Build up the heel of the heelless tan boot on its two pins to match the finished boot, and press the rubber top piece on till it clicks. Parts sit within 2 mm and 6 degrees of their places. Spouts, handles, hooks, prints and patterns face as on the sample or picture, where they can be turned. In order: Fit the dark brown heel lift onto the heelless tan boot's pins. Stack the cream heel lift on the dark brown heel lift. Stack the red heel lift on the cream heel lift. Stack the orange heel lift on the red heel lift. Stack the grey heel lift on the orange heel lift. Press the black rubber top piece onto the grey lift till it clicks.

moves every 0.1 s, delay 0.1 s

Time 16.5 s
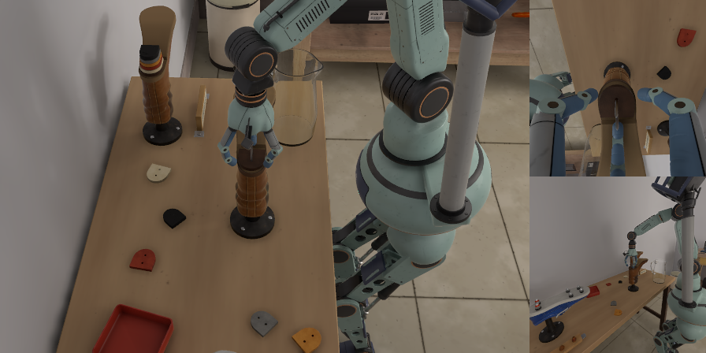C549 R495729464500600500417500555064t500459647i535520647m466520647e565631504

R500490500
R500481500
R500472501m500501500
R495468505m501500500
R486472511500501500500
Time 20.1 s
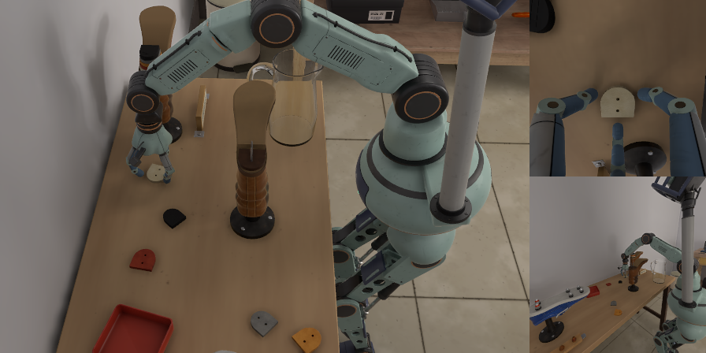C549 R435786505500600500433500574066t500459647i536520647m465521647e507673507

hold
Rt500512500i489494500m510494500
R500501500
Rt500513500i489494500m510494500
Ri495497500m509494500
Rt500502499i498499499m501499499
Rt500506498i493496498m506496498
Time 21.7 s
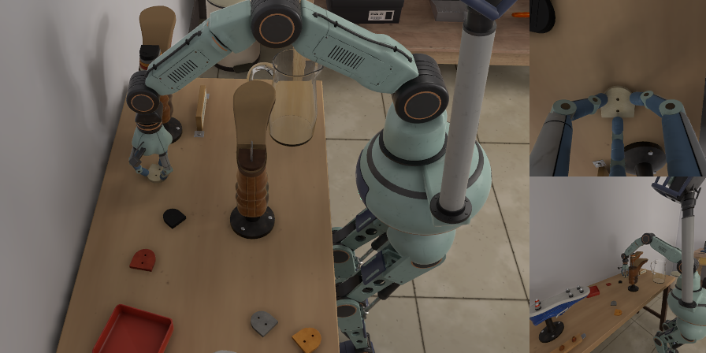C549 R435786505500600500433500574038t500475646i524514647m476514646e507673507

R502484498500499500500
R505472496m507496498
R509461494500498500500t500505498
R513452490500497500500i492496498m506497498
R517447487500497499500
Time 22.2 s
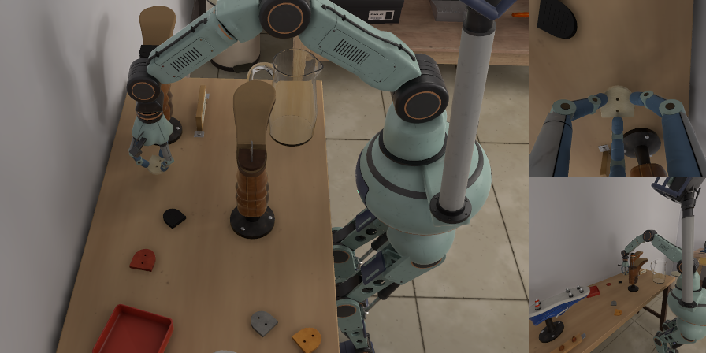C549 R437774503499600500431500573038t500475646i525514647m476513646e513666507

R520446486500497499500
R523448485500496499500
R526448483500495500500
R528450482500495500500
R530452481500495499500
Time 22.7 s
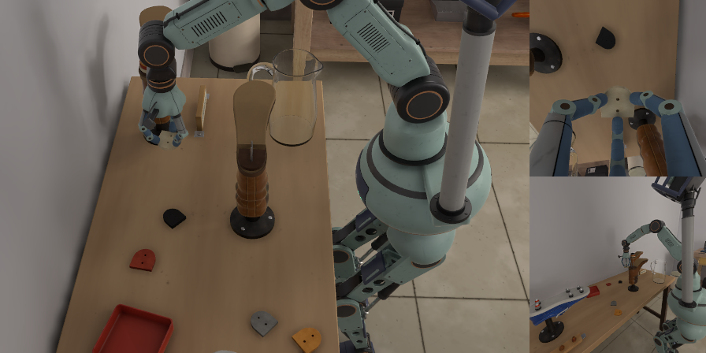C549 R449744495499600500426499568038t500475646i524514647m476514647e530648504

R532454479500495499500
R535457476500495499500
R538461475500496499500
R540464474500496499500
R542468472500496499500
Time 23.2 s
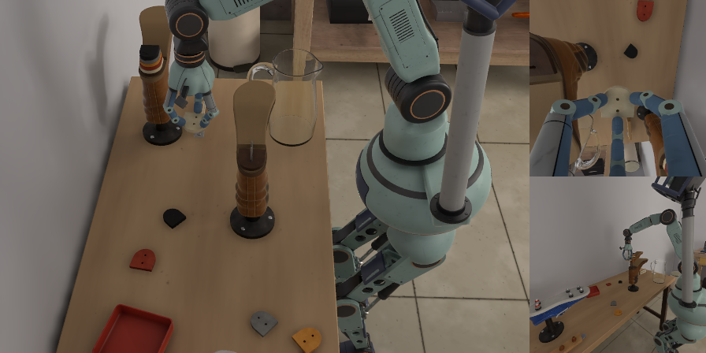C549 R467720483499600500421499561038t500475646i524514647m476514647e550636503

R544476470500496499500
R544484470500496499500
R539496473499497499500
R530508479
R518514487500499499500
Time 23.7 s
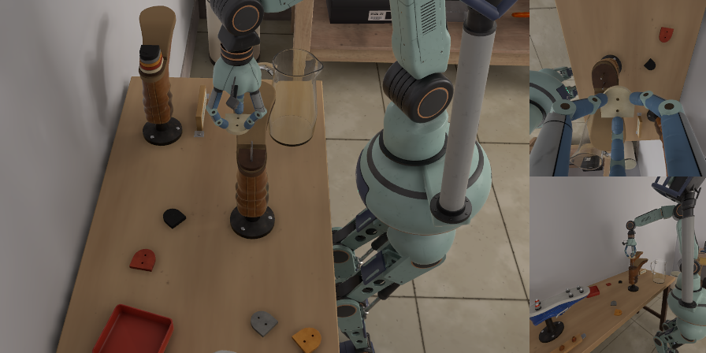C549 R491709468499600500416499555038t500475646i524514647m476514647e568630506

R508515494
R503510498
hold
hold
hold
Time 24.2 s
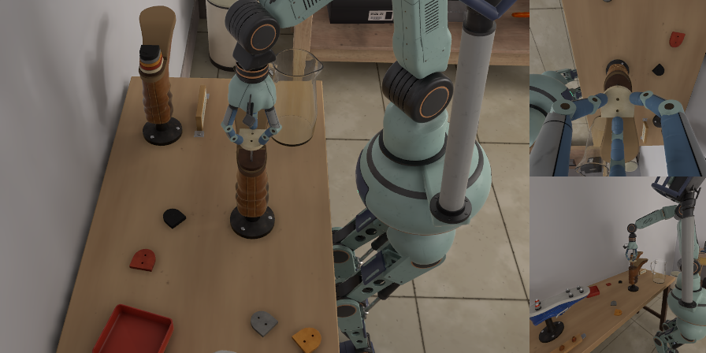C549 R496714464500600501416500554038t500475646i524514647m476514647e569629506

R499501500499499500500t500506498i491495496m508496497
R499503499499498500500
R499504499
R499505499
R500506500
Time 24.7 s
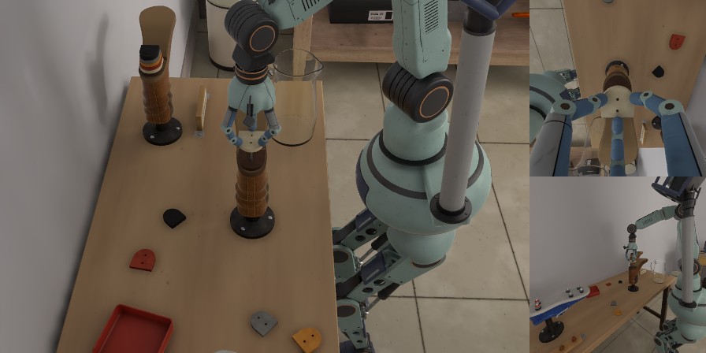C549 R496716464500600500415500553038t500475646i524514647m476514647e569629506

R500505500
R500505500
R500505500
R500506500
R500506500
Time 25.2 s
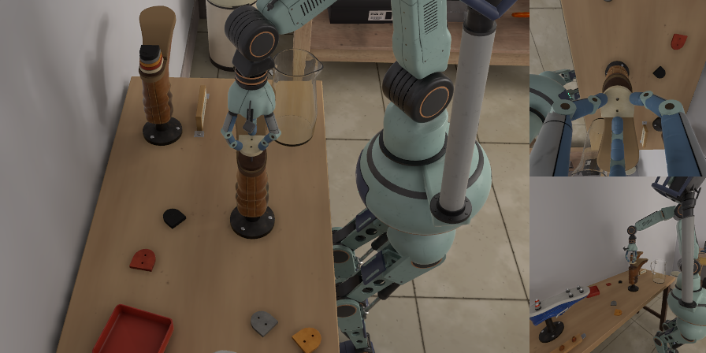C549 R496719464500600500415500553038t500475646i524514647m476513647e568630505

R500505500
R500505500
R500506500
R500506500
R500505500
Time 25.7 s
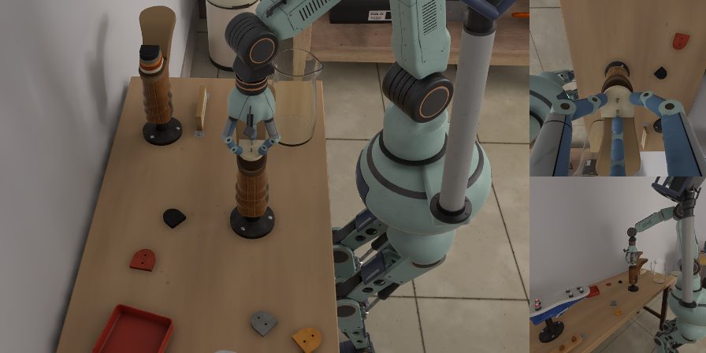C549 R496722464500600500415500553038t500475646i524514647m476514647e567630505

R500505500
R500506500
R500506500
R500506500
R500505500
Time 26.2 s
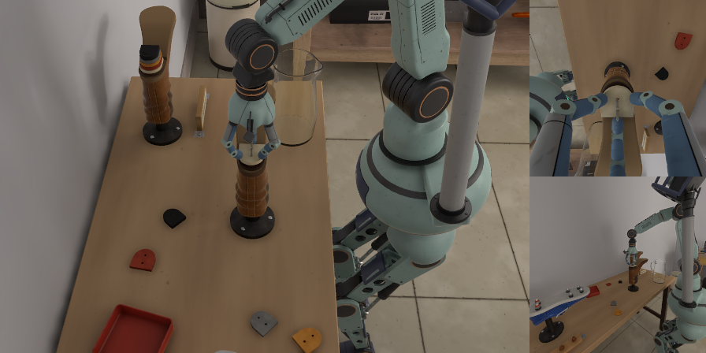C549 R496725464500600500415500553038t500475646i524514647m476514647e566630504

R500505500
R500504500
R499503500
R500500500
hold
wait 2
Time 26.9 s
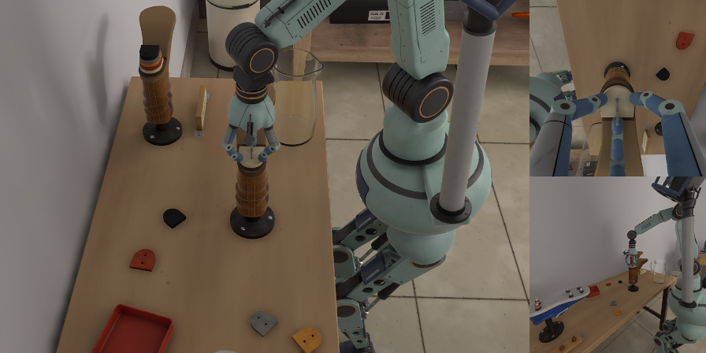C549 R496727464500600500415500553038t500474646i524514647m476513646e566630504

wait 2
Rt500506498
Rt500501499i496498498m503499498
Rt500491500i505503500m495503500
Rt500486500i510506500m490506500
Rt500486501i511507501m489507501
Rt500492500
Ri504502500
Rm499501500
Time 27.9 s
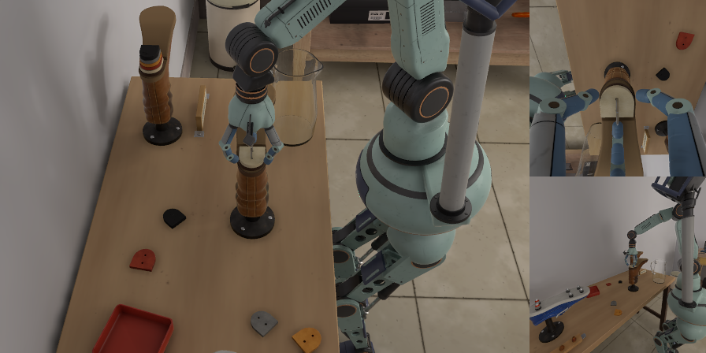C549 R496727464500600500415500553062t500460647i534520647m466519647e566630504

R500498500
R500492500501500500500
R499484500501499500500
R497474499500497500500
R492467497500494500500
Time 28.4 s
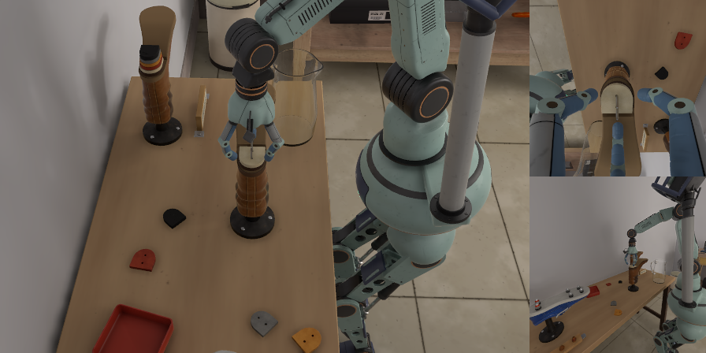C549 R496723464500600500415500552065t500459646i535520647m465520647e567630504

R479465494500486500500
R465467490500477500500
R454478486501469500500
R449489483501463500500
R449504482500459500500
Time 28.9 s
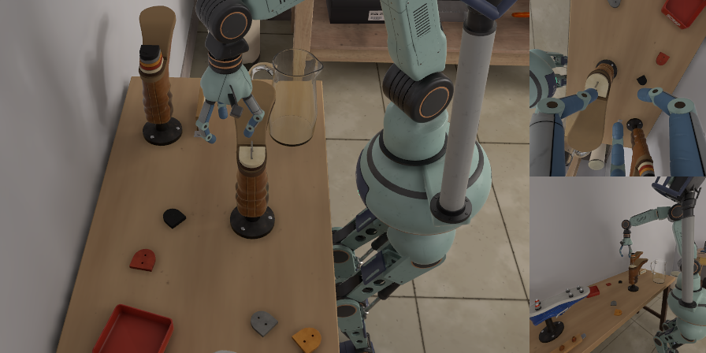C549 R481706459500600500402500521065t500459646i535520647m465520647e558633500

R452516483500457500500
R457525483500456500500
R463530484500456501500
R468534486500456501500
R472537487500456501500
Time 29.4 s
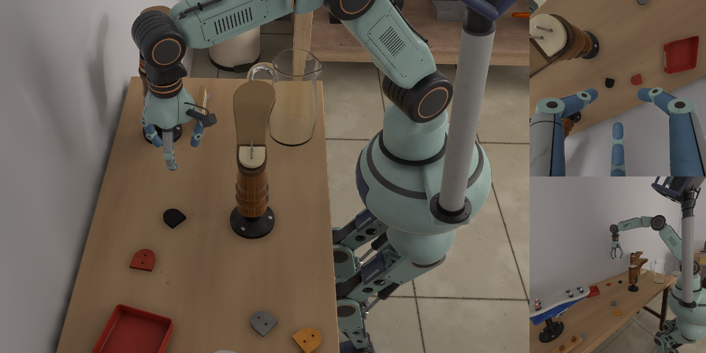C549 R457715450501600501417501444065t500459646i535520647m465520647e535647489

R476540488500457501500
R479542489500456501500
R481543490500457500500
R482546491500456500500
R484550492500457501500
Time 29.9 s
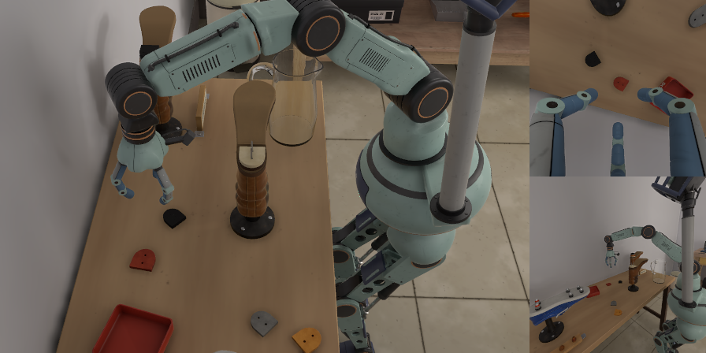C549 R444737444501600501487501401065t500459646i535520647m465520647e521662481

R486553493500458501500
R488555494500460500500
R490555495500464500500
R493549497499472501500
R495540498499480501500
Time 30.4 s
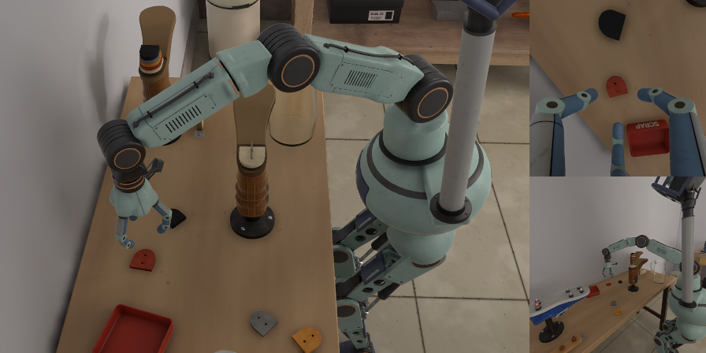C549 R437766440501600501559500419065t500459646i535520647m465520647e511679477

R497528499500488501500
R499519499500494500500
R500509500
hold
hold
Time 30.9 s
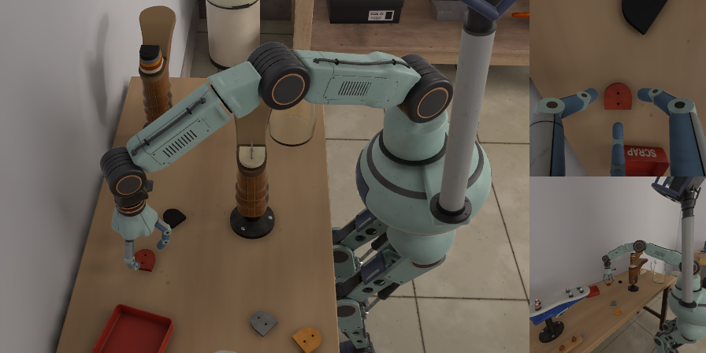C549 R435780440501600500575500434065t500459646i535520647m465520647e508686475

hold
R500503498
R500508497500499500500
R500511498
R500510499
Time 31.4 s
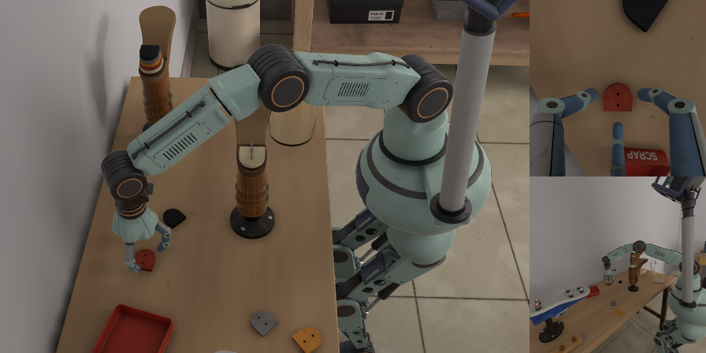C549 R435783439501600500576500435065t500459646i535520647m465520647e508687475

R500508500
R500506500
R500503500
R500501500
hold
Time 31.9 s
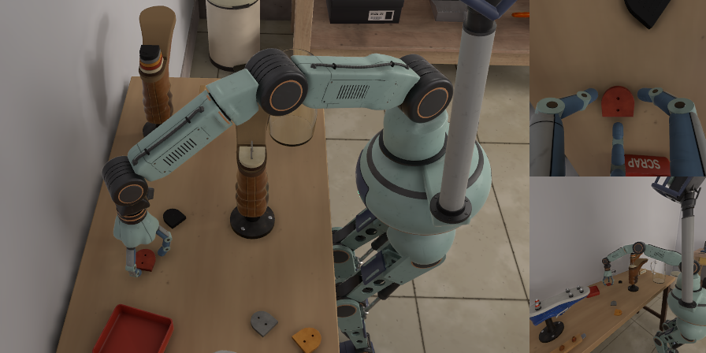C549 R435786439501600500576500435065t500459646i535520647m465520647e507689474

hold
Rt500512500i489494500m510494500
hold
Rt500512500i489494500m510494500
Ri495497500m504497500
Rt500503499i495497498m505497498
Rt500504498i493496497m506496497
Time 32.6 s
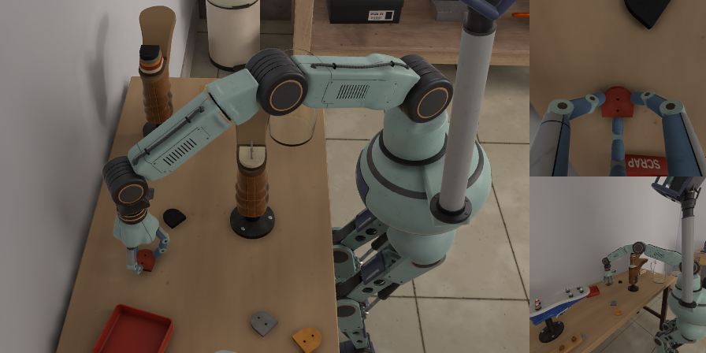C549 R435786439501600500576500435042t500472647i525515647m475515647e507689474

Rt500507498i491494497m509495497
hold
R500500500
Ri492496497
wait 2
R500500500
R500498500t500505498i494496497
R501492500500501501500m506497498
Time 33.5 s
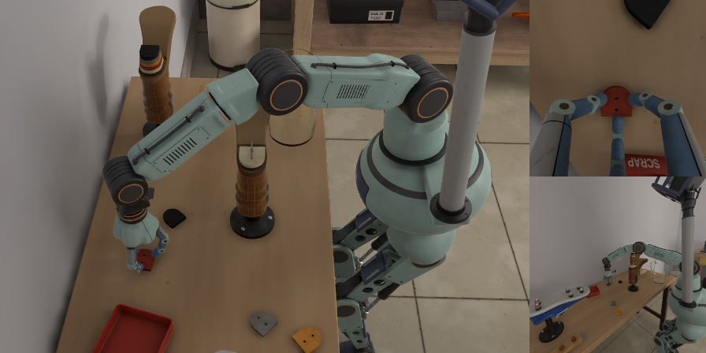C549 R435786439501600500576500435036t500474646i522513646m477513646e507689474

R501484500500504501500
R503472501500510501500i494497498
R505460502500517500500t500504499
R509450504500527500500m505497498
R512444505500535500500
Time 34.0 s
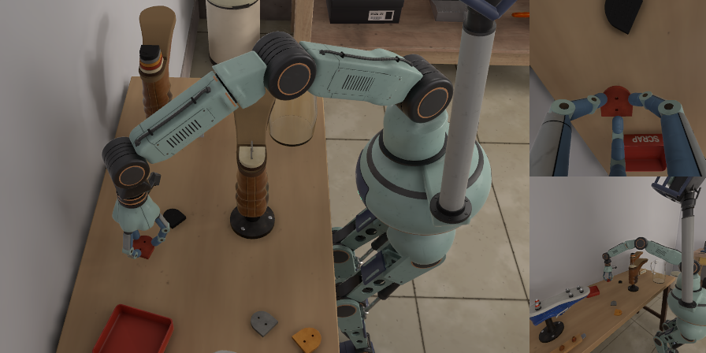C549 R437771439499600500561501420036t500474646i523513646m478513646e510681476

R514444506499540499500
R516446506499543499500
R517449507500544499500
R518453507500545499500
R520456508499545499500
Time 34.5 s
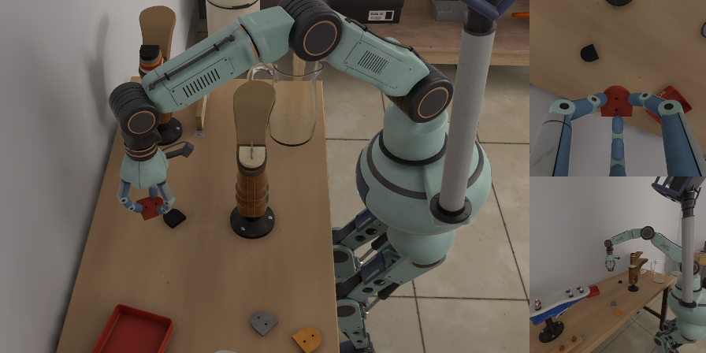C549 R445741443499600500486500401036t500474646i522513646m477513646e521662481

R522458509499545499500
R525460510500545499500
R527462511500545499500
R531463513500545500500
R534467515500544500500
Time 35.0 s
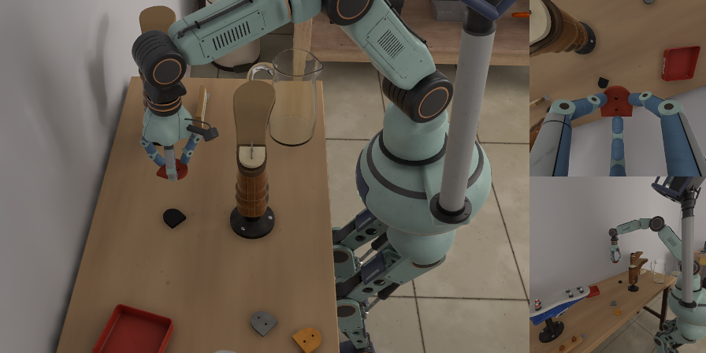C549 R459718448499600500415499447036t500474646i522513646m477513646e535647488

R540471517499545499500
R545476519499545499500
R549485520500542499500
R551495521500538499500
R544508519500530499500
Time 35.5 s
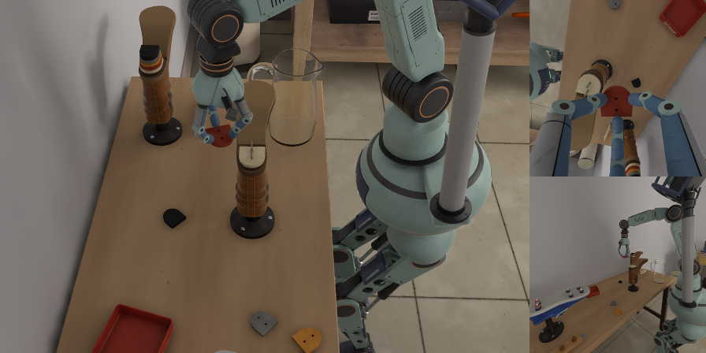C549 R483706459499600500403499526036t500474646i522513646m477513646e557633499

R534518515500522499500
R520521508500514499500
R508517503500507499500
R502510501
hold
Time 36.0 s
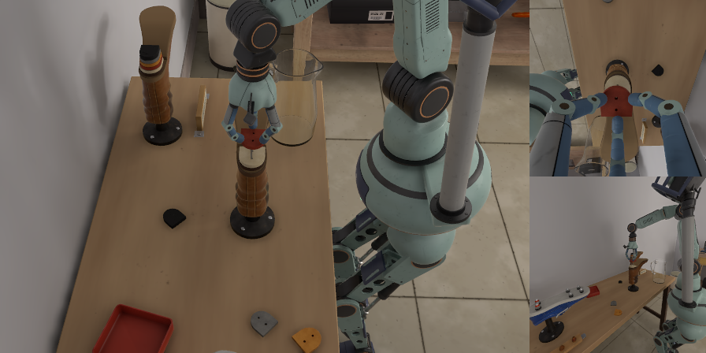C549 R496714464500600500416500554036t500474646i522513646m477513646e570629506

hold
hold
R499501500t500505498i493496497m507496497
R497502500t500506498
R497503500
R499504500
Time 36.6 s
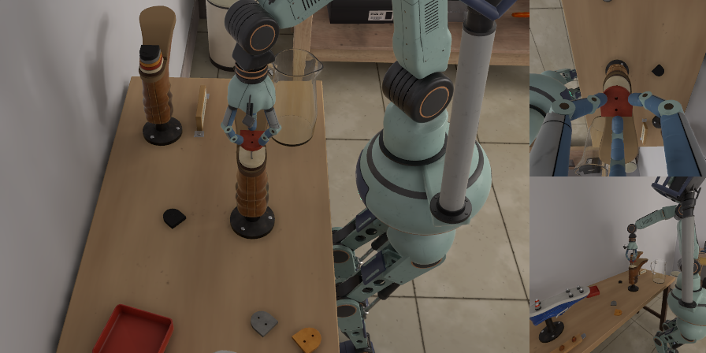C549 R495715464500600500416500554036t500474646i522513646m477513646e569629506

R500505500
R500505500
R500505500
R500505500
R500505500
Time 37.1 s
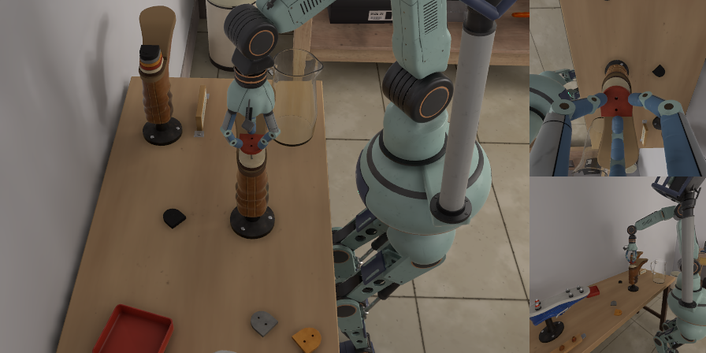C549 R495718464500600500416500554036t500474646i522513646m477513646e568630505

R500506500
R500506500
R500505500
R500505500
R500505500
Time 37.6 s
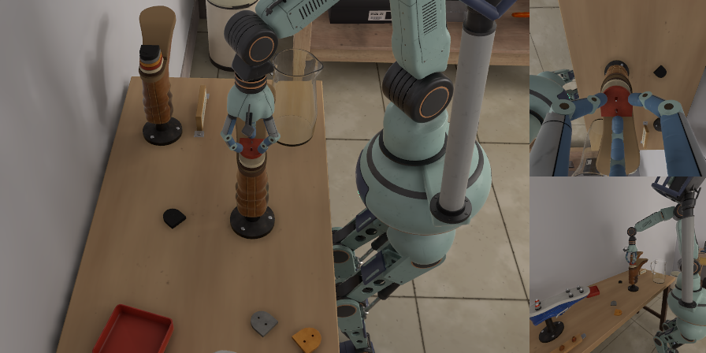C549 R495721464500600500416500554036t500474646i522513646m477513646e567630505

R500505500
R500506500
R500506500
R500505500
R500504500
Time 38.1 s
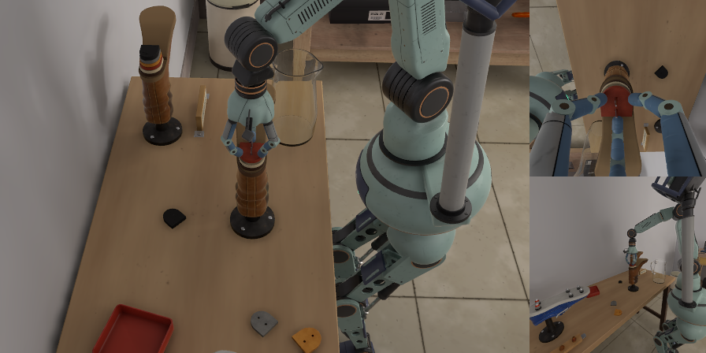C549 R495724464500600500416500554036t500474646i522513646m477513646e566630504

R500503500
R500503500
R500504500
R500500500
hold
hold
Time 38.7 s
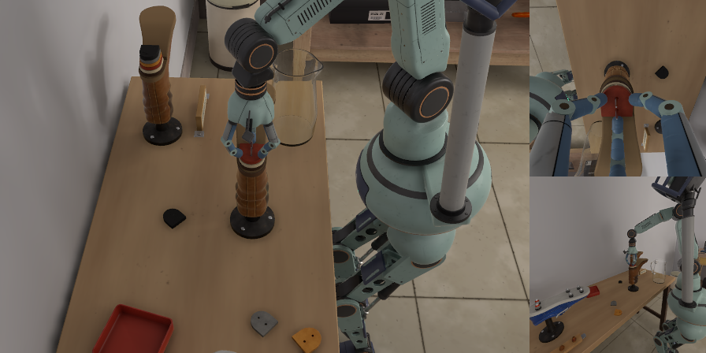C549 R495725464500600500416500554036t500474646i523514646m478513646e566630504

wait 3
Rt500504499i494496498m505497498
R499500500t500497499i501500499m499501499
Rt500490500i509504500m491505500
Rt500488501i511506501m488507501
Rt500490501
Ri506503500
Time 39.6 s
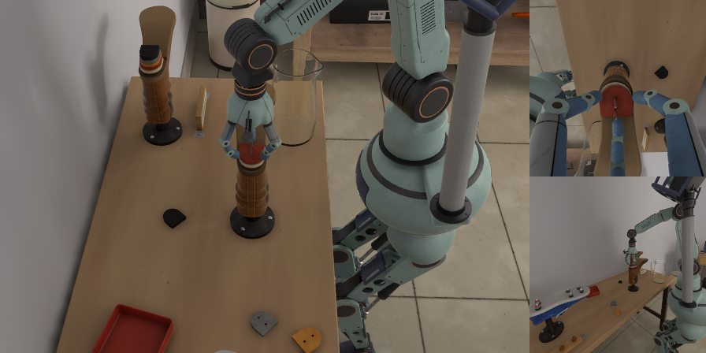C549 R495725464500600500416500554055t500464647i530518647m470517646e566630504

hold
hold
R500496500
R501489500
R502481497500499500500
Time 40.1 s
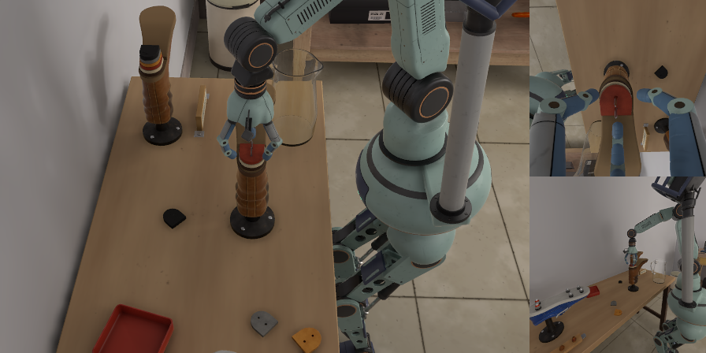C549 R495723464500600500416500554062t500461647i534520646m466519647e566630504

R502474493500496500500
R506475485500492500500
R511481473500488500500
R515492462500482500500
R518504454500476500500
